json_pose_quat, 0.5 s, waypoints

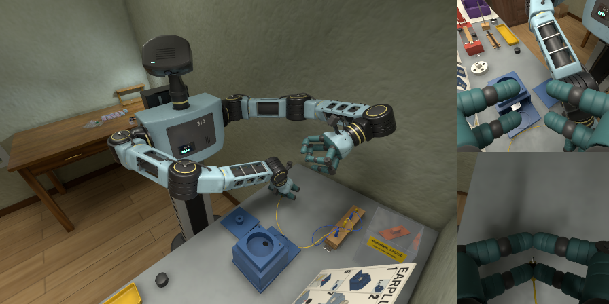R 385 249 51, -12 47 -87, 97 25 0, 0, tips 19 -6 109, 19 7 108, -19 8 109, -19 -7 108. L 513 152 327, -42 -78 -46, -88 47 0, 22, tips 19 19 109, 19 -19 109, -19 -19 109, -19 19 109. Base. Camera 790 -281 697, -70 45 -55, 59 81 -8
{"right": {"position": [0.385, 0.249, 0.051], "rotation": [0.199, -0.591, -0.767, -0.154], "gripper": 0.000, "thumb": [0.019, -0.006, 0.109], "index": [0.019, 0.007, 0.108], "middle": [-0.019, 0.008, 0.109], "ring": [-0.019, -0.007, 0.108]}, "left": {"position": [0.513, 0.152, 0.327], "rotation": [0.445, 0.438, -0.734, 0.265], "gripper": 0.022, "thumb": [0.019, 0.019, 0.109], "index": [0.019, -0.019, 0.109], "middle": [-0.019, -0.019, 0.109], "ring": [-0.019, 0.019, 0.109]}, "base": [0.000, 0.000, 0.000]}

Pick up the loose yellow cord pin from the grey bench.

{"right": {"position": [0.402, 0.206, 0.177], "rotation": [0.167, -0.681, -0.694, -0.160], "thumb": [0.019, -0.006, 0.108], "index": [0.019, 0.006, 0.107], "middle": [-0.019, 0.006, 0.108], "ring": [-0.019, -0.006, 0.107]}, "left": {"rotation": [0.445, 0.439, -0.734, 0.265], "middle": [-0.019, -0.020, 0.109], "ring": [-0.019, 0.020, 0.109]}, "base": [0.000, 0.000, -0.001]}
